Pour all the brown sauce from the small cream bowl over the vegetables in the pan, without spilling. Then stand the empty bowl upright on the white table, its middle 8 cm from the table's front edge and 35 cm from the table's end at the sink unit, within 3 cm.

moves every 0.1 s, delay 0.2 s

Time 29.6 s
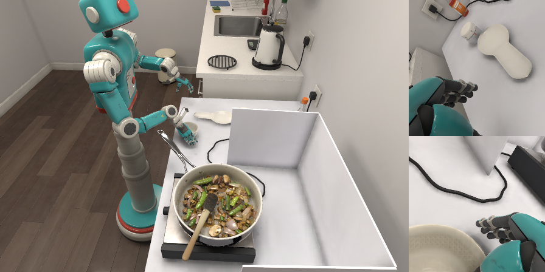C542 R485696469530589534558512419063t510492581i514569582m502570583r491570580l481569567e423656438 L473676535500600500400500505063t510508581i514431582m503430583r492430580l481431568e407642559

R499495500
R499490499
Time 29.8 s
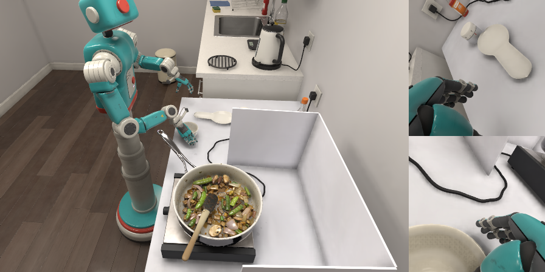C542 R485696469530589534558512419063t510492581i514569582m502570583r491570580l481569567e423656438 L473676535500600500400500505063t510508581i514431582m503430583r492430580l481431568e407642559

R499482499
R499473499
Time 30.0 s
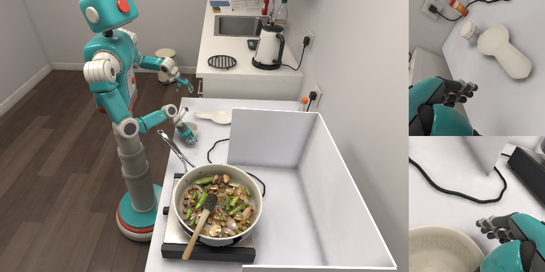C542 R485695469530589534558512419063t510492581i514569582m502570583r491570580l481569567e423656438 L473676535500600500400500505063t510508581i514431582m503430583r492430580l481431568e407642559

R499464499e506498495
R499459499
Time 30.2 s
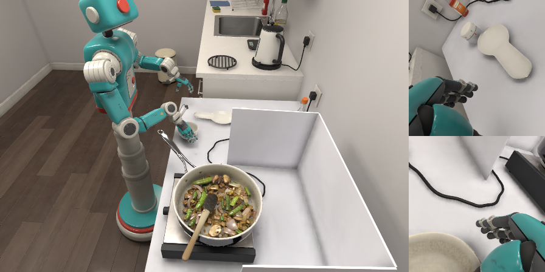C542 R485690469530589534558512419063t510492581i514569582m502570583r491570580l481569567e423656438 L473676535500600500400500505063t510508581i514431582m503430583r492430580l481431568e407642559

R499457499
R499461499
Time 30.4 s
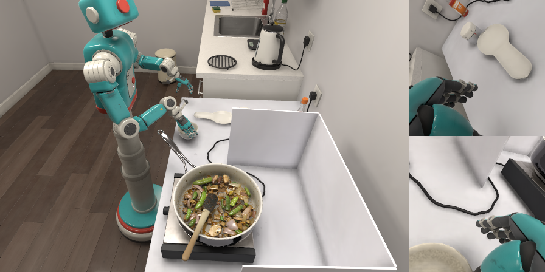C542 R485682469530589534558511419063t510492581i514569582m502570583r491570580l481569567e424656437 L473676535500600500400500505063t510508581i514431582m503430583r492430580l481431568e407642559

R499468499
R499477499
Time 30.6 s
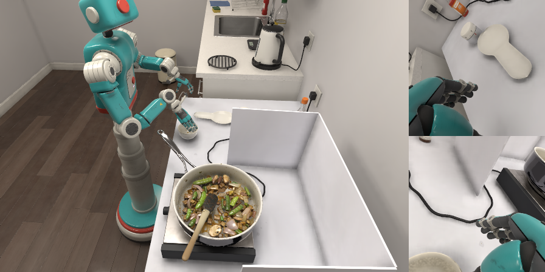C542 R485674469530589534558512419063t510492581i514569582m502570583r491570580l481569567e425655437 L473676535500600500400500505063t510508581i514431582m503430583r492430580l481431568e407642559

R499486499
R499493499
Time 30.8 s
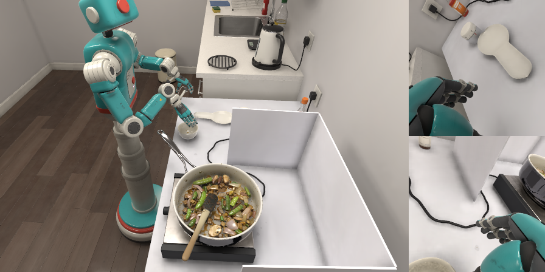C542 R485668469530589534558512419063t510492581i514569582m502570583r491570580l481569567e427655438 L473676535500600500400500505063t510508581i514431582m503430583r492430580l481431568e407642559

hold
hold
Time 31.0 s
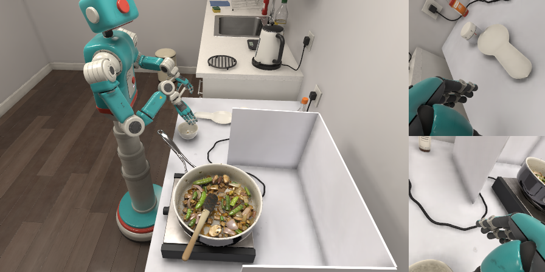C542 R485665469530589534558512419063t510492581i514569582m502570583r491570580l481569567e429655438 L473676535500600500400500505063t510508581i514431582m503430583r492430580l481431568e407642559

hold
hold
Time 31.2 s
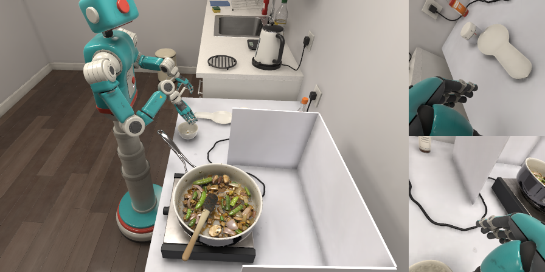C542 R485665469530589534558512419063t510492581i514569582m502570583r491570580l481569567e429654439 L473676535500600500400500505063t510508581i514431582m503430583r492430580l481431568e407642559

hold
R500500498
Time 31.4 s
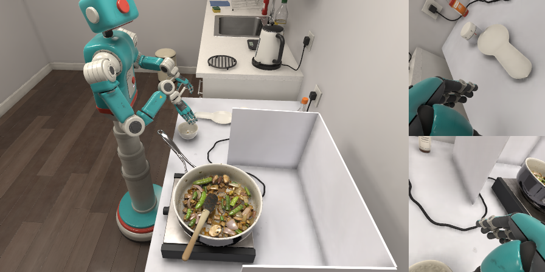C542 R485665469530589534558512419063t510492581i514569582m502570583r491570580l481569567e429654439 L473676535500600500400500505063t510508581i514431582m503430583r492430580l481431568e407642559

hold
hold
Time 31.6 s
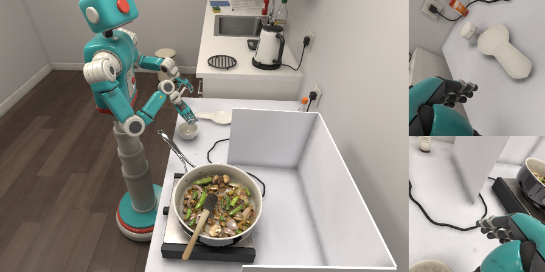C542 R485665469530589534558512419063t510492581i514569582m502570583r491570580l481569567e429654439 L473676535500600500400500505063t510508581i514431582m503430583r492430580l481431568e407642559

hold
hold
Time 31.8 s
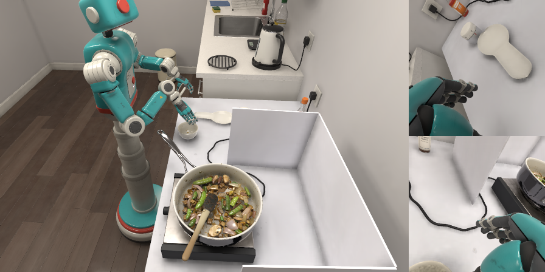C542 R485665469530589534558512419063t510492581i514569582m502570583r491570580l481569567e429654438 L473676535500600500400500505063t510508581i514431582m503430583r492430580l481431568e407642559

hold
hold
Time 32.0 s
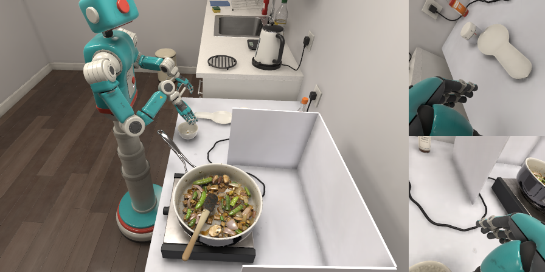C542 R485665469530589534558512419063t510492581i514569582m502570583r491570580l481569567e429654438 L473676535500600500400500505063t510508581i514431582m503430583r492430580l481431568e407642559

hold
hold
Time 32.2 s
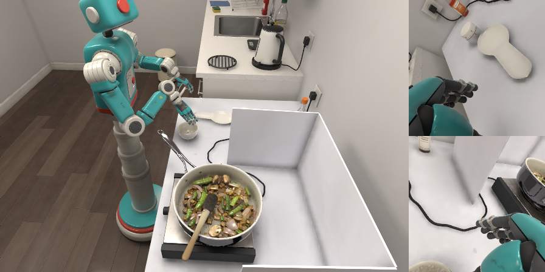C542 R485665469530589534558512419063t510492581i514569582m502570583r491570580l481569567e429654438 L473676535500600500400500505063t510508581i514431582m503430583r492430580l481431568e407642559

hold
hold
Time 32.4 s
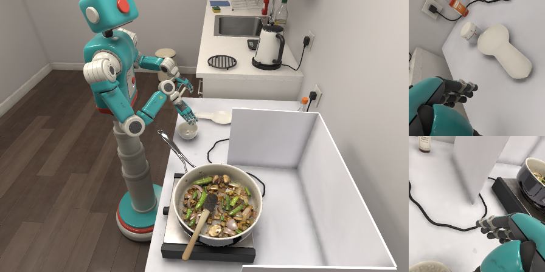C542 R485665469530589534558512419063t510492581i514569582m502570583r491570580l481569567e429654438 L473676535500600500400500505063t510508581i514431582m503430583r492430580l481431568e407642559

hold
hold
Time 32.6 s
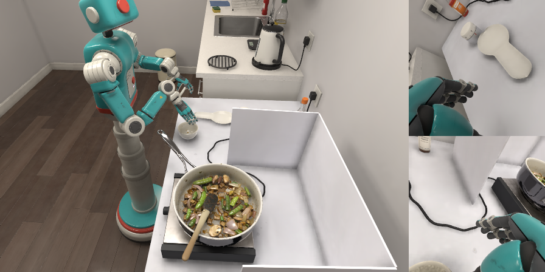C542 R485665469530589534558512419063t510492581i514569582m502570583r491570580l481569567e429654438 L473676535500600500400500505063t510508581i514431582m503430583r492430580l481431568e407642559

hold
hold
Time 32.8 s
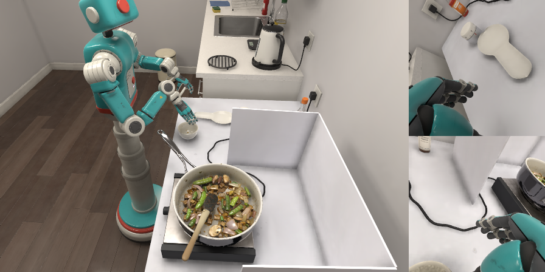C542 R485665469530589534558512419063t510492581i514569582m502570583r491570580l481569567e429654438 L473676535500600500400500505063t510508581i514431582m503430583r492430580l481431568e407642559

hold
hold
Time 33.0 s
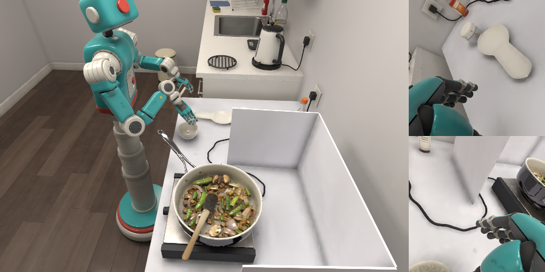C542 R485665469530589534558512419063t510492581i514569582m502570583r491570580l481569567e429654438 L473676535500600500400500505063t510508581i514431582m503430583r492430580l481431568e407642559

hold
hold
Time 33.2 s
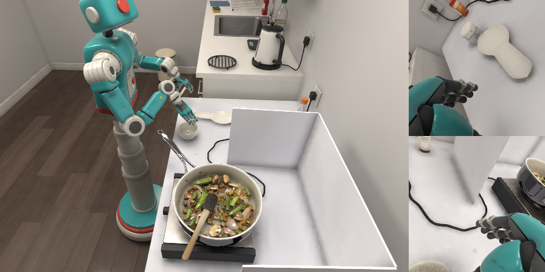C542 R485665469530589534558512419063t510492581i514569582m502570583r491570580l481569567e429654438 L473676535500600500400500505063t510508581i514431582m503430583r492430580l481431568e407642559

hold
hold
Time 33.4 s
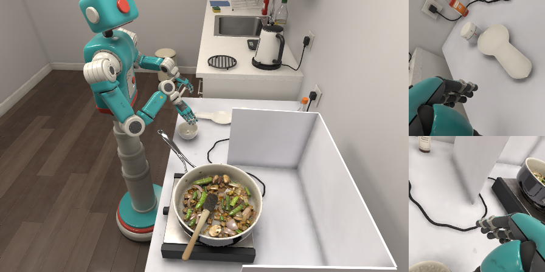C542 R485665469530589534558512419063t510492581i514569582m502570583r491570580l481569567e429654438 L473676535500600500400500505063t510508581i514431582m503430583r492430580l481431568e407642559

hold
hold
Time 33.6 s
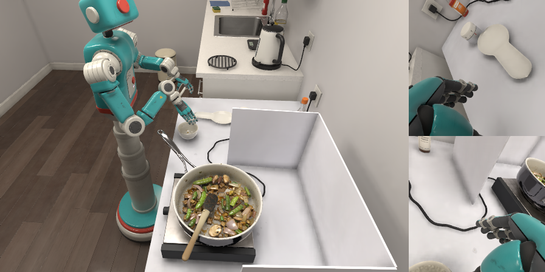C542 R485665469530589534558512419063t510492581i514569582m502570583r491570580l481569567e429654438 L473676535500600500400500505063t510508581i514431582m503430583r492430580l481431568e407642559

hold
hold
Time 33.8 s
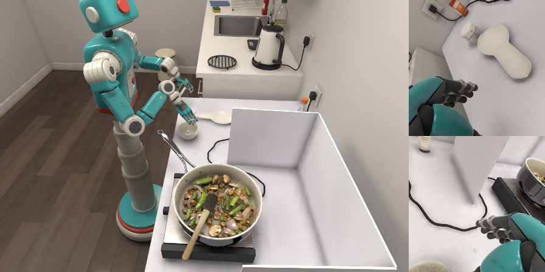C542 R485665469530589534558512419063t510492581i514569582m502570583r491570580l481569567e429654438 L473676535500600500400500505063t510508581i514431582m503430583r492430580l481431568e407642559

hold
hold
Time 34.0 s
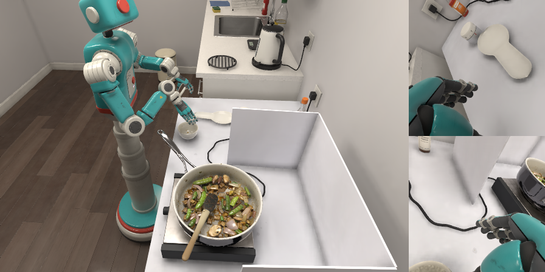C542 R485665469530589534558512419063t510492581i514569582m502570583r491570580l481569567e429654438 L473676535500600500400500505063t510508581i514431582m503430583r492430580l481431568e407642559

hold
hold
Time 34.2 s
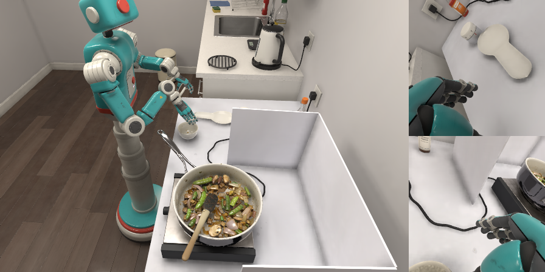C542 R485665469530589534558512419063t510492581i514569582m502570583r491570580l481569567e429654438 L473676535500600500400500505063t510508581i514431582m503430583r492430580l481431568e407642559

hold
hold
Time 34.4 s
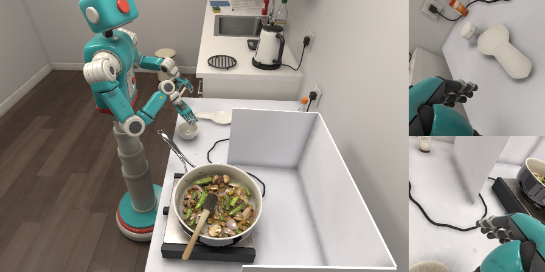C542 R485665469530589534558512419063t510492581i514569582m502570583r491570580l481569567e429654438 L473676535500600500400500505063t510508581i514431582m503430583r492430580l481431568e407642559

hold
hold
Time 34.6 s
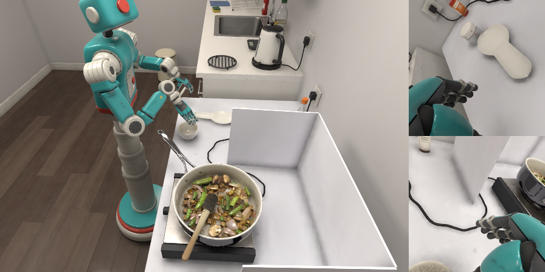C542 R485665469530589534558512419063t510492581i514569582m502570583r491570580l481569567e429654438 L473676535500600500400500505063t510508581i514431582m503430583r492430580l481431568e407642559

hold
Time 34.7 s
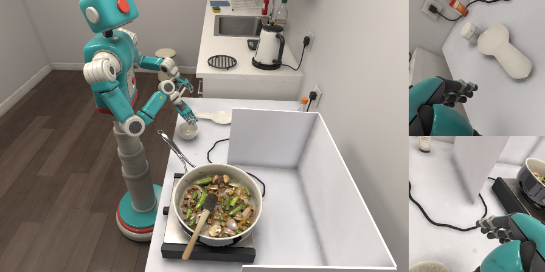C542 R485665469530589534558512419063t510492581i514569582m502570583r491570580l481569567e429654438 L473676535500600500400500505063t510508581i514431582m503430583r492430580l481431568e407642559

hold
hold
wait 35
done
